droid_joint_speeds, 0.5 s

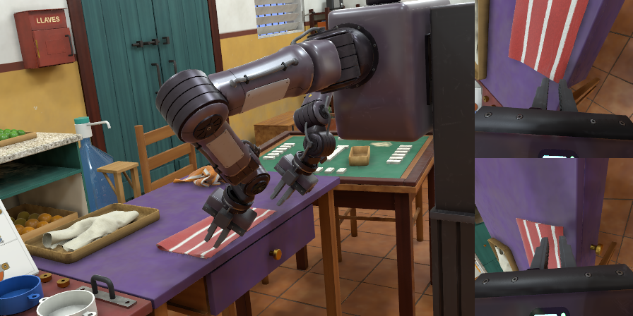R joints 87 29 -128 123 -44 -62 78, 417 -80 845, 64 8 -76, -76 1 -65, 16. L joints 79 74 -128 132 -9 -54 -149, 400 232 848, 60 0 -80, -77 -23 -59, 15. Torso joints 749. Base. Camera -408 1166 1341, 59 -77 -24, -81 -58 -11

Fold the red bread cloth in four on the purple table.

[0.24, 0.53, 0.06, 0.25, 0.15, 0.51, -0.42, 0.81, 0.17, -0.19, 0.48, 0.04, -1.38, 0.30, 1.47, 0.80, 0.001, 0.000, 0.000, 0.000]
